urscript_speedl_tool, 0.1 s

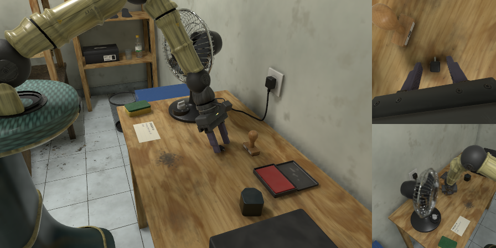R 115 516 720, 35 90 -26, -58 -1 -81, 52. Camera 533, 0 52 86, 100 0 0

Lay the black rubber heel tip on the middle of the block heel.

speedl(in_tool([0.001, 0.011, -0.005, 0.00, 0.00, 0.00]), a=5)
rq_move(220)
